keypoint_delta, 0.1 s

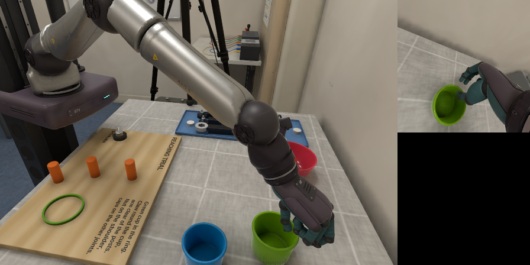R 198 398 295, 0 100 1, 84 0 -54, 24, tips 15 27 124, 23 66 126, 6 66 125, -10 40 66, -22 39 59. Base. Camera 498, 1 52 85, 100 -1 0

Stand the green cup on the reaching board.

R500507501495500503503500498t500500500i500501500m500500500r500501500l501500500
